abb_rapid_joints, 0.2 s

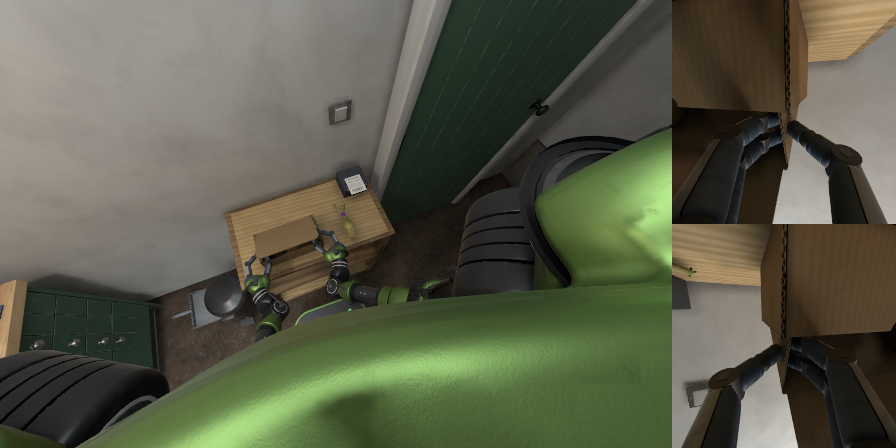R joints -50 -11 59 -101 -74 33, 438 -66 127, 93 33 -15, -34 93 -11, 0, tips 0 -9 145, 12 9 147, -12 7 146. L joints -27 -19 65 -116 -62 39, 428 175 127, 96 -24 -16, 26 96 11, 0, tips 0 11 145, 12 -7 147, -12 -5 146. Torso joints 845. Base. Camera 87 -19 1027, 38 -13 -92, -33 -95 0
T_ROB_R: MoveAbsJ [-49.9,-10.9,58.6,-101.4,-73.8,33.2], vmax, fine, tool0;
T_ROB_R: g_MoveTo 0.3;
T_ROB_R: Set_thumb [0.0,-9.3,145.2];
T_ROB_R: Set_index [11.5,9.0,146.9];
T_ROB_R: Set_middle [-11.5,7.2,145.6];
T_ROB_L: MoveAbsJ [-27.4,-19.4,64.9,-115.9,-62.5,39.3], vmax, fine, tool0;
T_ROB_L: g_MoveTo 0.4;
T_ROB_L: Set_thumb [0.0,11.2,145.0];
T_ROB_L: Set_index [11.5,-7.4,146.5];
T_ROB_L: Set_middle [-11.5,-5.2,145.6];
Set_torso [845.0];
Set_base [0.0,0.0,0.0];

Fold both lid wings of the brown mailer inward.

T_ROB_R: MoveAbsJ [-49.8,-10.7,58.2,-101.5,-73.7,33.1], vmax, fine, tool0;
T_ROB_R: g_MoveTo 5.7;
T_ROB_R: Set_thumb [0.0,-12.3,145.2];
T_ROB_R: Set_index [11.5,13.0,146.9];
T_ROB_R: Set_middle [-11.5,11.2,145.6];
T_ROB_L: MoveAbsJ [-27.2,-18.9,64.0,-116.8,-62.8,40.2], vmax, fine, tool0;
T_ROB_L: g_MoveTo 5.3;
T_ROB_L: Set_thumb [0.0,14.2,145.0];
T_ROB_L: Set_index [11.5,-10.4,146.5];
T_ROB_L: Set_middle [-11.5,-9.2,145.6];
